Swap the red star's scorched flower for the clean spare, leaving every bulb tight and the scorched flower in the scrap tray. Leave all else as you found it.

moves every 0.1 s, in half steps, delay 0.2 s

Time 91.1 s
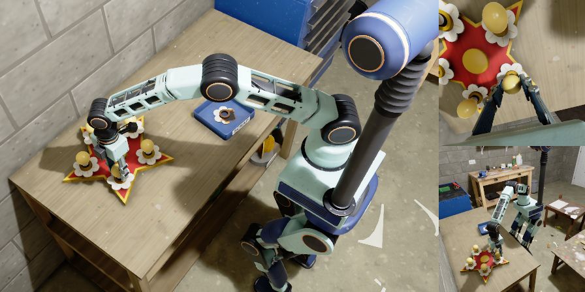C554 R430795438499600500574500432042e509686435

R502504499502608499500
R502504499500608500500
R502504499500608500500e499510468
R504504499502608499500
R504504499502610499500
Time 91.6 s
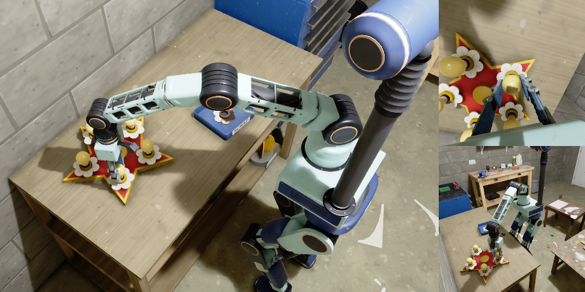C554 R430795438500600500480500402042e509688428

R504504499499610498500
R504504499499608498500
R501504497502608499500
R501506497502608499500
R501506497500608500500
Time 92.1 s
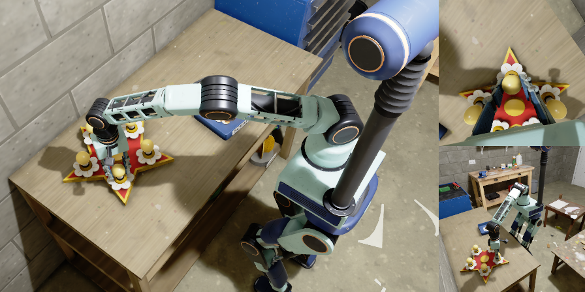C554 R430795438500600500406500467042e509690421

R501506497499608498500
R501506497499608498500e498522473
R501506497502606499500
R501506497501610497500
R501506497499602498500
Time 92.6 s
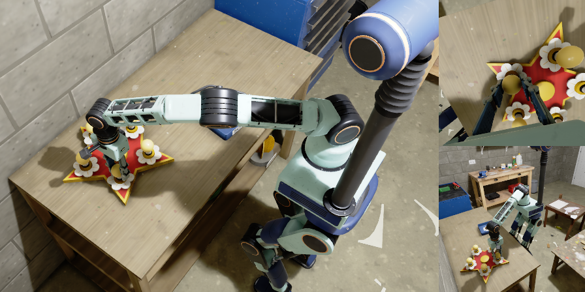C554 R430795438499600499423500563042e509693415

R501506497500590500500
R501506497500574500500
R499508498500558500500
R499506498499540498500
R502506499499522498500
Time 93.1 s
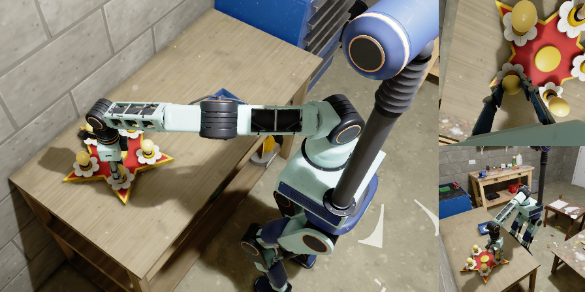C554 R430795438500600500500500600042e509697411

hold
hold
R502506499500502500513
hold
hold
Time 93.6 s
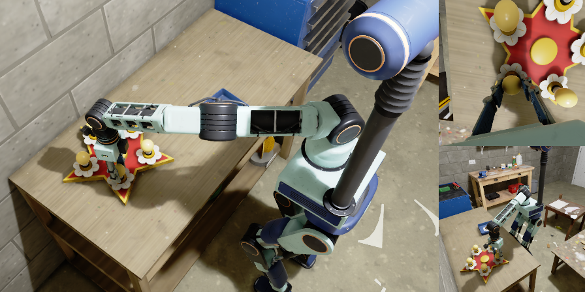C554 R430795438500600500517500599042e509697411

hold
R499500498500494500500
R499500498500458500500
R500500500500418500500
R501498502500402500500
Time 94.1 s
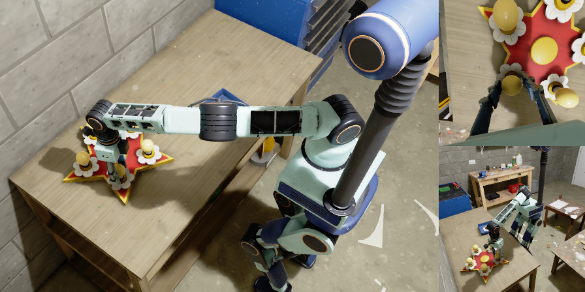C554 R430796438500600500516500599055e509698411

R500498500500398500500e501488513
R500500500500402500500
R500500500500400500500
R500500500499398498500
R500500500500400500500
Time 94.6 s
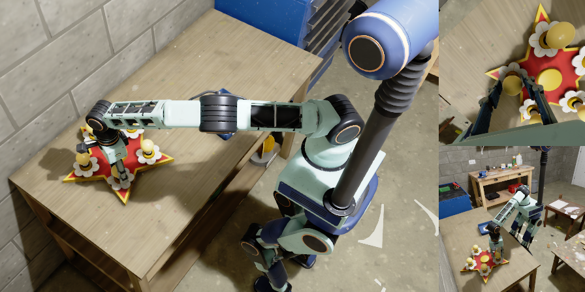C554 R430796438500600500435500576055e509694414

R500500500498400501500
R501500502497402499500e500494517
R498500501500424500500
R500502500500454500460
R502500499500480500460
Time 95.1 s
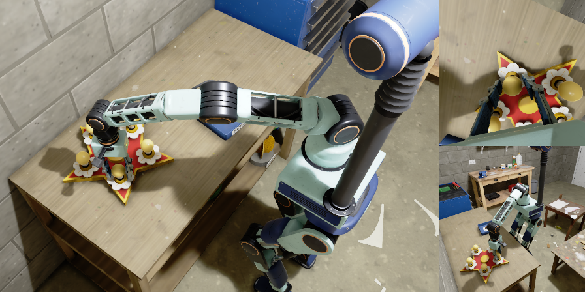C554 R430796438500600500400500491055e508691420

R501500502500502500460
R500500500500536500460
R500500500500562500490
R500500500500548500490
R500500500500520500490
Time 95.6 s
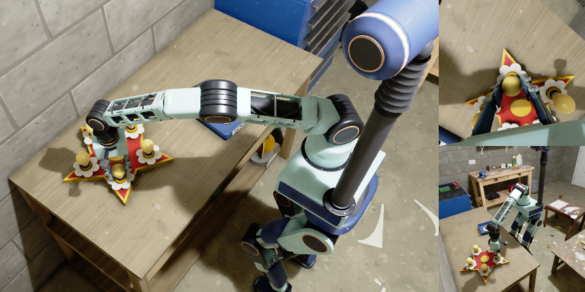C554 R430796438500600500402500481043e509691420

hold
hold
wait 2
R500500500500504500520
hold
hold
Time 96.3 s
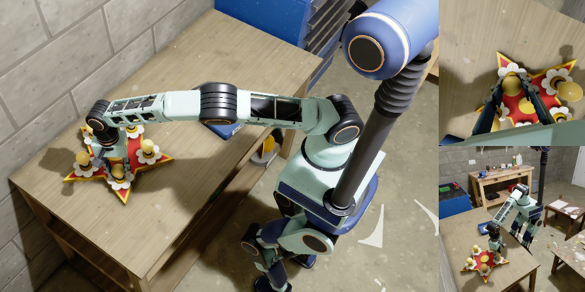C554 R430796438500600500400500500041e508692419

hold
hold
hold
R502482499
R503450501
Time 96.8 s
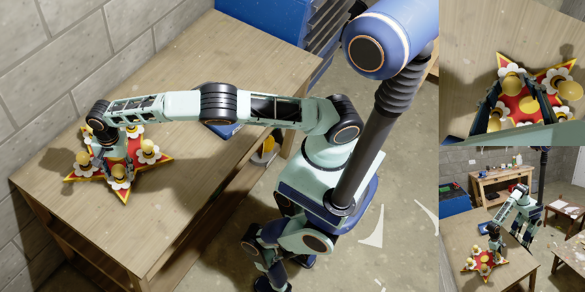C554 R430796438500600500400500502062e508692419

R504422500501500508540
R513414499502500521540
R521416498501498530540
R526424501500500534540
R526436501500500534540
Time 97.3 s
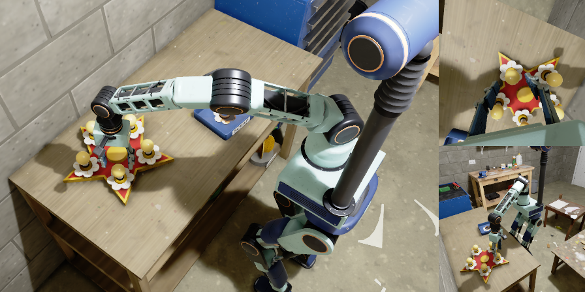C554 R432779438489599500401489502075e515679417

R525444499501500532540
R519458499502500521528
R509480501502500510500
hold
R498502501499500498500
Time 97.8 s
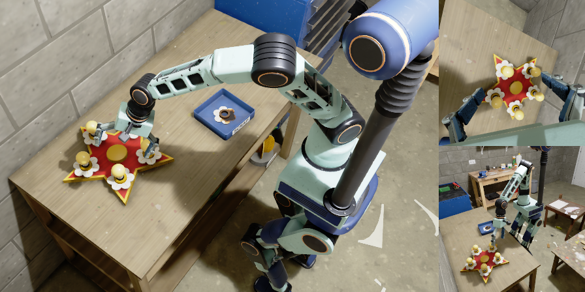C554 R439764438462593500407462501137e536655417

R500500500
hold
hold
hold
hold
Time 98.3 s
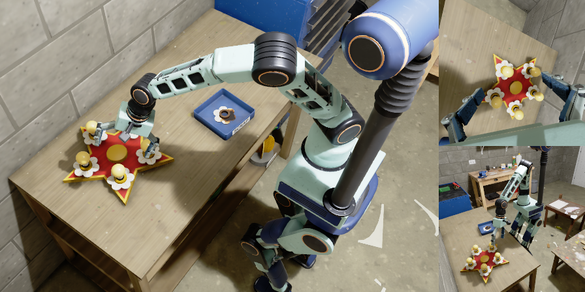C554 R438764438463593500407463501137e537655417

hold
hold
hold
hold
hold
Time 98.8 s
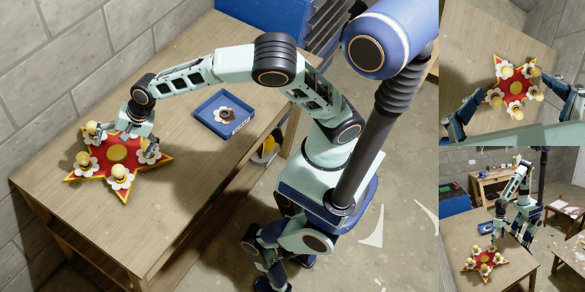C554 R438764438463593500407463501137e537655417

done
